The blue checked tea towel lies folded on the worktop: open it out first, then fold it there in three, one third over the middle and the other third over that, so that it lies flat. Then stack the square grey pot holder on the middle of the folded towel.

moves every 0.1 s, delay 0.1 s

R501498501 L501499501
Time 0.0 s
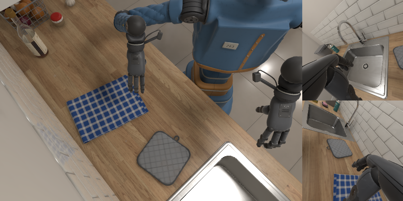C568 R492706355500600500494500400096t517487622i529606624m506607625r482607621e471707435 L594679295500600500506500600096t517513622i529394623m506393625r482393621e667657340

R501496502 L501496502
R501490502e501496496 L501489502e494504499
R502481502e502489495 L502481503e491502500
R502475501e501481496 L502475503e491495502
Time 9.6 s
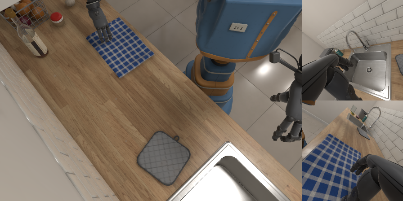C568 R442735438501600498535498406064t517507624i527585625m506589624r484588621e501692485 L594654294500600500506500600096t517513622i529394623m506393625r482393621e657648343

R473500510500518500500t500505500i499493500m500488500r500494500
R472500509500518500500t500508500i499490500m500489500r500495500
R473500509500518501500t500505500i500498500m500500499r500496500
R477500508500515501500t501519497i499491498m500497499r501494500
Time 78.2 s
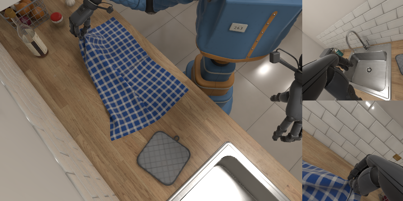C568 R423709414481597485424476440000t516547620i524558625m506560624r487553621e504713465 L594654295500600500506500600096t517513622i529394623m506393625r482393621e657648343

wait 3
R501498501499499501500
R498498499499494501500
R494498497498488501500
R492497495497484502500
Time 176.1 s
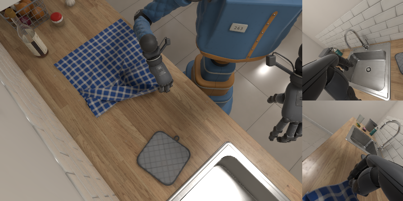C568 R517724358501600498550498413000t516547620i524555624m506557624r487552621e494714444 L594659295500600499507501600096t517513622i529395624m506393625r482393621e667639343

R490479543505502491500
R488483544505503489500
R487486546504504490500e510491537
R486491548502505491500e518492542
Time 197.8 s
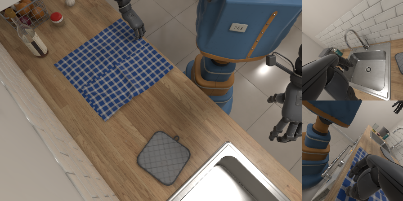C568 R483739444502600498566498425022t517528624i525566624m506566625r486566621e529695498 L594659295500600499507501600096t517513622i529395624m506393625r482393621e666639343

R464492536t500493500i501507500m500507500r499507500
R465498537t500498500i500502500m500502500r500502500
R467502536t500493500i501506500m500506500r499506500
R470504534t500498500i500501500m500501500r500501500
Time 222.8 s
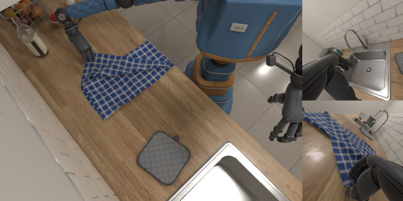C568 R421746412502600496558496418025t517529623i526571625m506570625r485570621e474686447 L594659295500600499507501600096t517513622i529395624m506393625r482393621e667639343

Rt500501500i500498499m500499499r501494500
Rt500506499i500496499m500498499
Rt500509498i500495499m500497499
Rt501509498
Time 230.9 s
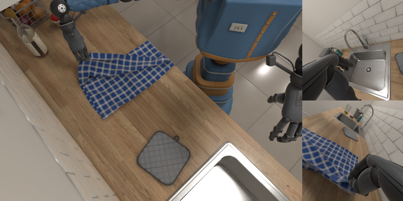C568 R427717390501600499539498408000t516548620i524558624m506557624r487553621e475683454 L594659295500600499507501600096t517513622i529395624m506393625r482393621e667639343

R514487451500512500500e494492488
R515493450499512500500
R517502451499511500500r500499500
R517508452499511500500
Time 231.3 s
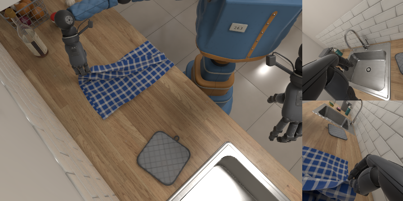C568 R432713367500600499522499402000t516548620i524558624m506556624r487552621e472680449 L594659295500600499507501600096t517513622i529395624m506393625r482393621e667639343

R518514454499511500500
R518518456499510500500e493486483
R516521463499509500500
R514522471499507500500
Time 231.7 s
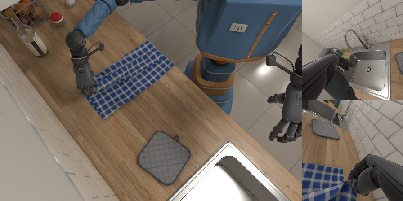C568 R440720347501600499507499400000t516548620i524558624m506556624r487552621e469676441 L594659295500600499507501600096t517513622i529395624m506393625r482393621e667639343

R513523477499506501500
R511524481499505501500e496489481
R510525483499504500500e500502483
R509525484500504500500e503514482
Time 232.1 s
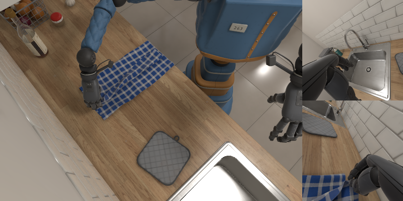C568 R445731336500600499499499400000t516548620i524558624m506556624r487552621e467670434 L594658295500600499507501600096t517513622i529395624m506393625r482393621e667639343

R509523487500504501500e505521486
R508517489499503501500t506529482
R506510495
R503502499
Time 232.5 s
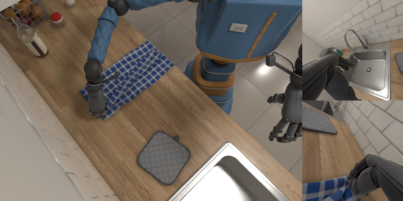C568 R448740330500600498494498400000t516548620i524558624m506556624r487552621e469677428 L594659295500600499507501600096t517513622i529395624m506393625r482393621e667639343

hold
hold
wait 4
R501498501
hold
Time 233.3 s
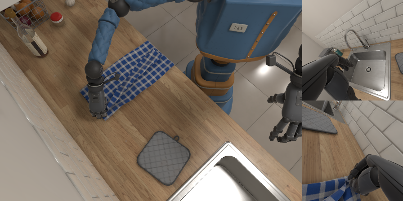C568 R448741330500600498494498400000t516548620i524558624m506556624r487552621e469678428 L594659295500600499507501600096t517513622i529395624m506393625r482393621e667639343

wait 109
Rt506527484i498479490m500490495r500501500
Rt503512494i499488495m500496498r500505500
Rt501492502i500499499m500504500r499508500
Rt501484503i500504500m500507500r499508500
Rt501482503i500505500m500506500r499507500
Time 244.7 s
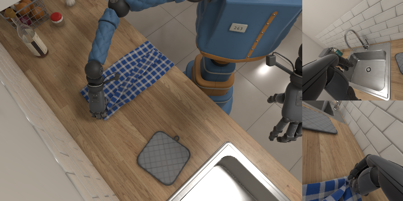C568 R448741330500600498494498400000t516546620i525559624m506558624r487556621e470678428 L594659295500600499507501600096t517513622i529395624m506393625r482393621e667639343

Rt500488502
Rt500496501i500502501m500501501
hold
Rt500496500i500505500m500505500r499506500
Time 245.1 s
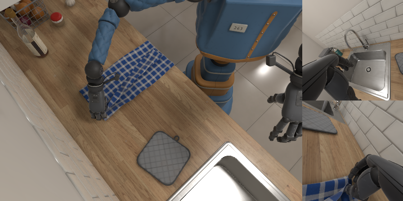C568 R448741330500600498494498400017t517530624i525563625m506563625r486563621e470678428 L594659295500600499507501600096t517513622i529395624m506393625r482393621e667639343

Rt500494500i501507500m500507500r499507500
Rt500494500
hold
hold
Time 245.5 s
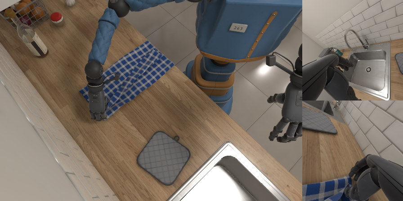C568 R448741330500600498494498400029t517524624i526570625m506570625r485570621e469678428 L594659295500600499507501600096t517513622i529395624m506393625r482393621e667639343

hold
R501492502t500499500i500501500m500501500r500501500
R501481502
R502471504t500498500i500502500m500502500r500503500
R505466508500498500500t500498500
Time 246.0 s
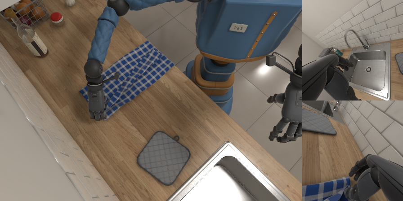C568 R448737330500600498494498400031t517523624i526571625m506571625r485571621e469676428 L594659295500600499507501600096t517513622i529395624m506393625r482393621e667639343

R508470512500493500500e497485511
R511481516500487500500e501506511
R513493521500483500500
R514496522500481500500
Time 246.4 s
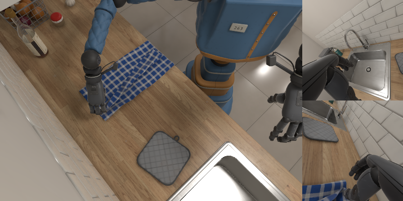C568 R451726334500600498504498400034t517521624i526572625m506572625r485573621e467670433 L594659295500600499507501600096t517513622i529395624m506393625r482393621e667639343

R515497523500481500500
R516498523500481500500
R516499524501482500500
R515499523501482500500
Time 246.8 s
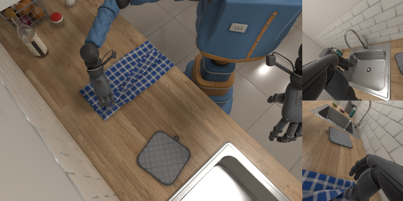C568 R457726343500600498532498405034t517521624i526572625m506572625r485573621e470678439 L594659295500600499507501600096t517513622i529395624m506393625r482393621e667639343

R515499523500481499500t500499500m500501500
R515498523500481499500
R515499524501481500500
R515499523501482500500
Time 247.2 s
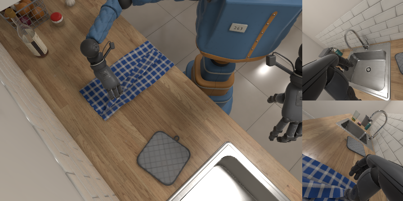C568 R463726353501600498557498418035t517521624i526572625m506573625r485573621e472682443 L594659295500600499507501600096t517513622i529395624m506393625r482393621e667639343

R515499523500482500500
R516500523500481500500e501500506
R516500523500481500500e500498504
R515499522501481500500
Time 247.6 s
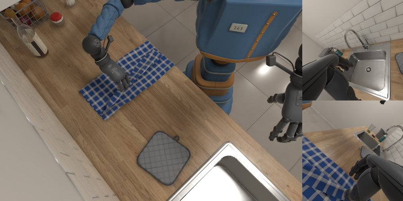C568 R469727363501600498578498438036t517521624i526572625m506573625r485573621e473684447 L594659295500600499507501600096t517513622i529395624m506393625r482393621e667639343

R515500523501482500500
R515501523500482500500
R515502522500482500500
R515502521500481500500
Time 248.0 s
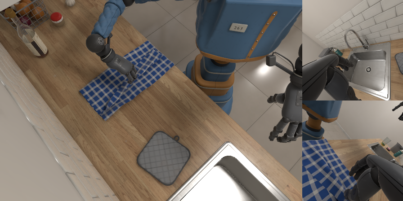C568 R475727373501600499592498462036t517521624i526572625m506573625r485573621e475685450 L594659295500600499507501600096t517513622i529395624m506393625r482393621e667639343

R515501521501481500500
R515501521501482500500
R515502520500482500500
R515503520500481500500
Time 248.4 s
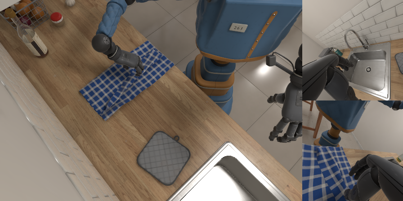C568 R481729382501600500599499489036t517521624i526572625m506573625r485573621e476686453 L594659295500600499507501600096t517513622i529395624m506393625r482393621e667639343

R515503520500481500500e498492505
R515503520500482500500e495484505
R515503520501482500500e496486505
R515503520500481500500
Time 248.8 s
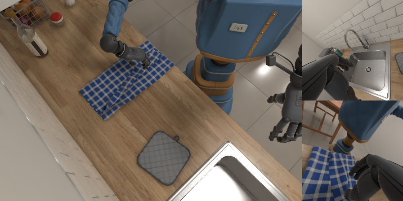C568 R487731390501600500598499518036t517521624i526572625m506573625r485573621e475683456 L594659295500600499507501600096t517513622i529395624m506393625r482393621e667639343

R515504520500481499500
R515504521501482499500
R514504521500482500500
R515503520500481500500
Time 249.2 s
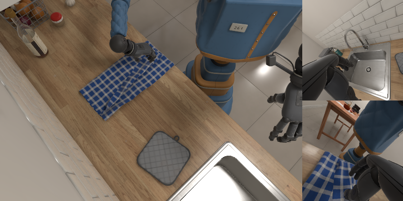C568 R494733398502600501590498545036t517521624i526572625m506573625r485573621e476682458 L594659295500600499507501600096t517513622i529395624m506393625r482393621e667639343

R515503520500481500500
R515503520500482500500
R514503519500483500500
R511503515500486500500
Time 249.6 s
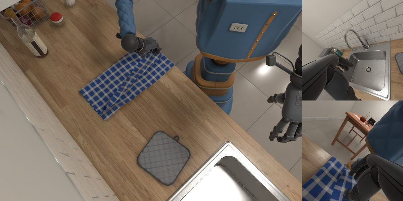C568 R500735407502600501573498568036t517521624i526572625m506573625r485573621e477682461 L594659295500600499507501600096t517513622i529395624m506393625r482393621e667639343

R508502510500491500500
R504500505
hold
hold
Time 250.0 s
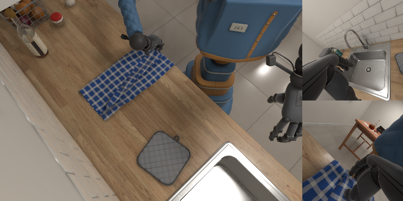C568 R503736411501600501563498578036t517521624i526572625m506573625r485573621e477681462 L594659295500600499507501600096t517513622i529395624m506393625r482393621e667639343

R501498501
hold
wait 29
R501507500
R501515499e496497492
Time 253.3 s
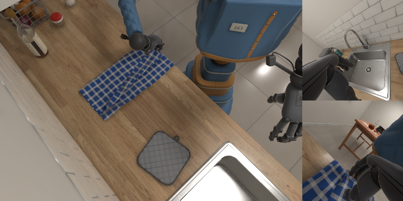C568 R503736411501600501563498578036t517521624i526572625m506573625r485573621e477681462 L594659295500600499507501600096t517513622i529395624m506393625r482393621e667639343

R501517498
R500515499
R501512500
R501509501
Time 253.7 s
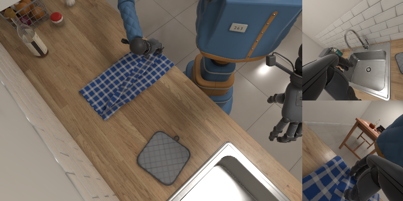C568 R503743410502600501563498578036t517521624i526572625m506573625r485573621e476681460 L594659295500600499507501600096t517513622i529395624m506393625r482393621e667639343

R501504501
R501502501t500503500i500498500m500497500r500497500
Rt500508499i500495499m500497499r501493500
Rt501517497i499490498m500495499
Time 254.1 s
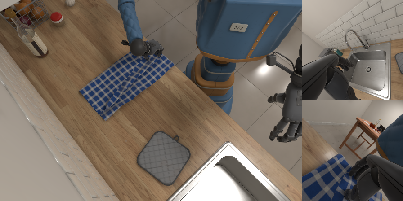C568 R503745410501600501563498578035t517521624i526572625m506573625r485572621e476681459 L594659295500600499507501600096t517513622i529395624m506393625r482393621e667639343

Rt502522494i499487497m500494498r500495500
Rt502521494i499487497m500493499r500497500
R501501501t502517494i499489497m500493499r500497500
Rt501507498i499494499r500496500
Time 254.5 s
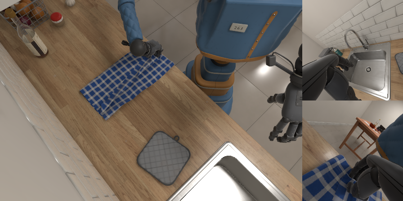C568 R503746410502600501563498578006t518541619i525560622m506566623r486565621e476681459 L594659295500600499507501600096t517513622i529395624m506393625r482393621e666639343

Rt501509497i499491498m500494499r500496500
Rt500507498i499492498r500496500
Rt502515494i499487496m500494499r500496500
Rt501514494r500496500
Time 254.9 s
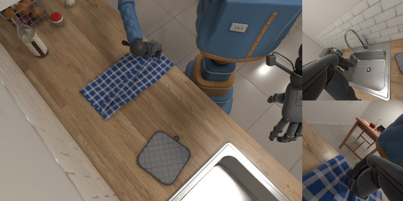C568 R503746410502600501563498578000t518544619i525559623m506560622r486560621e476681459 L594659295500600499507501600096t517513622i529395624m506393625r482393621e666639343

Rt503523488i498482492m500492497
Rt503525486i498480492m500491497r500497500
Rt504526485i498479491
Rt504526485m500491496r500498500
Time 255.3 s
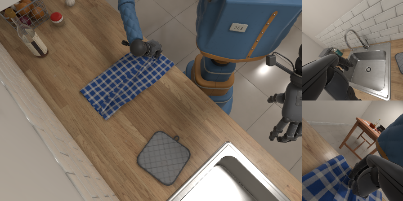C568 R503745410502600501563498578000t518545619i524558624m506557623r487555621e476681459 L594659295500600499507501600096t517513622i529395624m506393625r482393621e666639343

Ri498478490m500491496r500498500
Rt504527484
Rm500490496
Ri498477490r500499500
hold
Rt504528484
Ri498477490r500499500
Rm500490495
Ri498476489m500489495
Rt505529483r500499500
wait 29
R501493501
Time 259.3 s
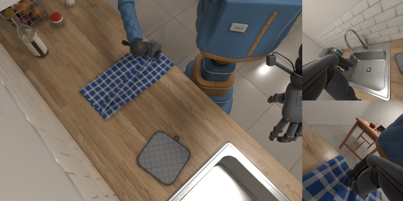C568 R503745410502600501563498578000t518545620i524557624m506556624r487552621e476681459 L594659295500600499507501600096t517513622i529395624m506393625r482393621e666639343

R501482500
R501472499i498475489m500489495r500499500
R502466498
R504462495t505530482i498475488
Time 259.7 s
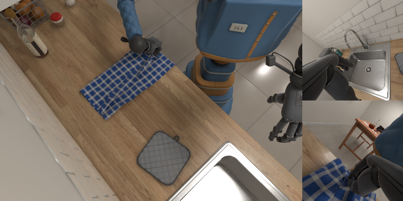C568 R503737410501600501563498578000t518545620i524557625m506555624r487551621e476680460 L594659295500600499507501600096t517513622i529395624m506393625r482393621e666639343

R508462491t505531482m500489495r500499500
R516473485501503500500i498475488
R524488480501505500500m500488494
R527507481500506500500r500499499
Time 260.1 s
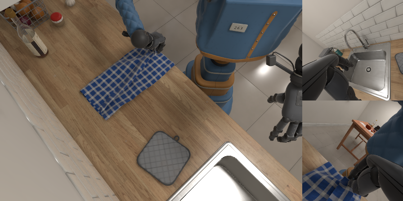C568 R507724404501600502565498576000t518545621i524557625m506555624r487550621e473678455 L594659295500600499507501600096t517513622i529395624m506393625r482393621e667639343

R525522486500507500500t505532481i498474487e489482474
R520529491500506500500r500499500
R516528493499505500500
R513523494499504499500
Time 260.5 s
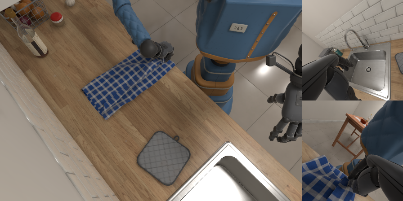C568 R517734398501600502571498570000t518545621i524557625m506555624r487549621e468671443 L594659295500600499507501600096t517513622i529395624m506393625r482393621e667639343

R509517497499503499500
R505509499
hold
hold
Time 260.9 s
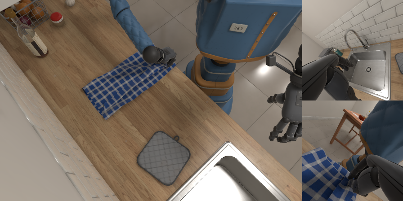C568 R520740396501600501574498568000t518545621i524557625m506556624r487549621e466664434 L594659295500600499507501600096t517513622i529395624m506393625r482393621e667639343

hold
hold
hold
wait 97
Re501507504
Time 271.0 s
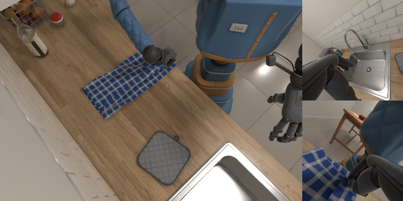C568 R520740396502600501574498568000t518545621i524557625m506556624r487549621e466664435 L594659295500600499507501600096t517513622i529395624m506393625r482393621e667639343

Re503516508
Re504519509
Re505521510
R501498501502500502500e505521504
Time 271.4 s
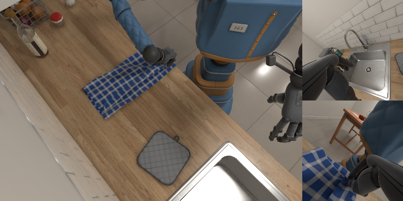C568 R520740396502600501574498568000t518545621i524557625m506556624r487549621e468670438 L594659295500600499507501600096t517513622i529395624m506393625r482393621e667639343

R502497501506500506500e504518491
R502497499509499509500e505522482
R503496498511499511500
R504496498513499512500e510529474
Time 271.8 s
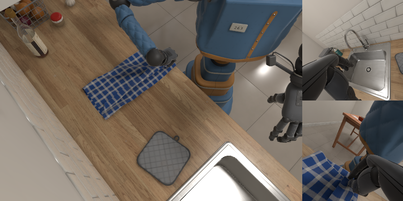C568 R520740396492599511573498568000t518545621i524557625m506556625r487549621e470679435 L594659295500600499507501600096t517513622i529395624m506393625r482393621e667639343

R504496498513498512500e511525471
R503497498513498513500e511522472
R504497498513499513500e512519472
R504496498513499512500e510512471
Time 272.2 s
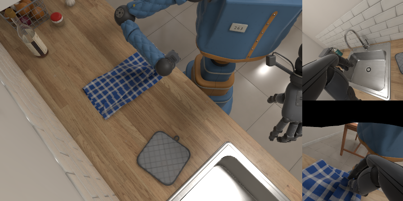C568 R520739396473592530572498569000t517545621i524556625m506556625r487549621e474690424 L594659295500600499507501600096t517513622i529395624m506393625r482393621e667639343

R504497499513498512500e507501468
R504498499513498512500e505493465
R504497499513499512500e505490465
R504498499513499513500e507491466
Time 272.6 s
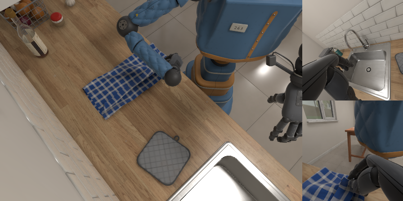C568 R521737395457577546571497571000t517545621i524556625m506556625r487549621e478691410 L594659295500600499507501600096t517513622i529395624m506393625r482393621e667639343

R503498499512498513500e509491467
R503499499512498513500e511492468
R503499500512498513500e513493469
R503499500512498513500e514494471
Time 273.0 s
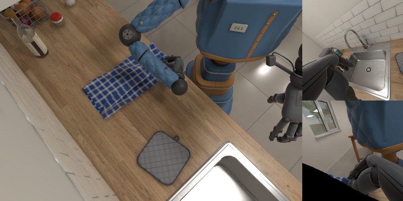C568 R522736395442557558569498572000t517545621i524556625m506556625r487549621e481687396 L594659295500600499507501600096t517513622i529395624m506393625r482393621e667639343

R503500500512498513500e516495472
R503500500512498513500e518495472
R503500500512498513500e519495473
R502499500511499513500m500487493e519497476
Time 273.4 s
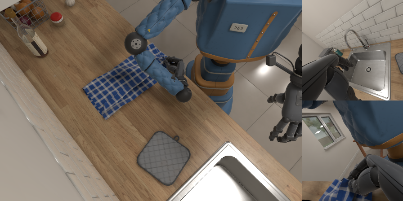C568 R522736394431533564567498574000t517545621i524556625m506556625r487549621e488685384 L594659295500600499507501600096t517513622i529395624m506393625r482393621e667639343

R502499500509499511500e517498480
R502499500507499508500e514498485
hold
R501499501501500501500
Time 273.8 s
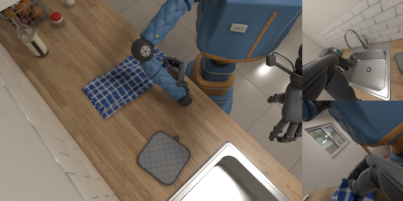C568 R522735394426514566567498575000t516546621i524556625m506556625r487549621e495683375 L594659295500600499507501600096t517513622i529395624m506393625r482393621e666639343

hold
hold
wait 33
Rt506529483i498477489m500488494r500501500
Rt503515493i499487494m500494496r500505500
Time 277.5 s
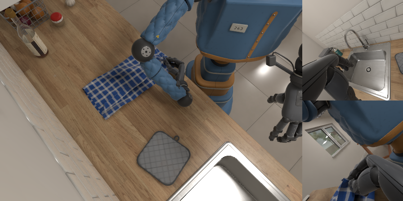C568 R522736394426514566567498575000t516546621i524556625m506556625r487549621e495684375 L594659295500600499507501600096t517513622i529395624m506393625r482393621e667639343

Rt501495501i500500499m500502499r499511500
Rt501487503i501506500m500505500r499511500
Rt501485503i501505500m500505500
hold
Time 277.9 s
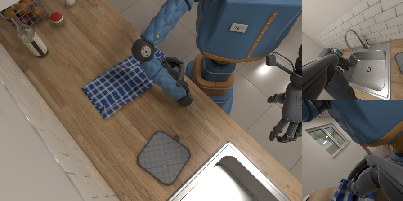C568 R522736394426514566567498575005t517537623i525559625m506559625r486560621e495684375 L594659295500600499507501600096t517513622i529395624m506393625r482393621e667639343

Rt500496500m500501500
Rt500501500
R502498500t500498500i500503500m500503500r500504500
R504498499e505497494
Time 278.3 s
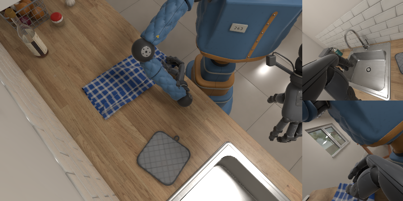C568 R522736394426514566567498575014t517531624i525562625m506562625r486562621e495684375 L594659295500600499507501600096t517513622i529395624m506393625r482393621e667639343

R507496496t500496500i500504500m500504500r500505500e509494489
R512493491t500496500i500503500m500503500e513492485
R515490488499500500500t500496500i500504500m500504500r500503500e513491485
R513487487498501499500t500496500i500504500m500504500r500504500e509491489
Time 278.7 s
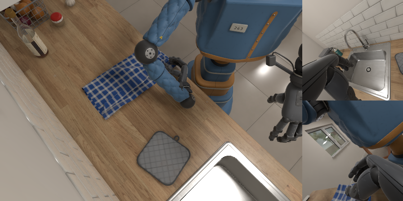C568 R526734391426514566567498575023t517527624i525566625m506566625r486567621e498681371 L594659295500600499507501600096t517513622i529395624m506393625r482393621e667639343

R508487490496503496500
R502488495491505493500
R497489498488507491500t500499500i500501500m500501500
R494489500487508489500
